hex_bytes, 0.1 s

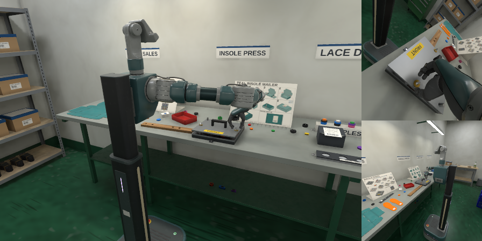R 316 528 1252, 0 100 0, -95 0 32, 31, tips 14 24 124, 24 72 126, 6 70 125, -10 41 63, -22 39 59. Base. Camera 603, -2 35 93, 100 4 0

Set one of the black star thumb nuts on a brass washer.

8077DB7C1800800800ADB8008008008008008008008008008007FF810800800800800800800
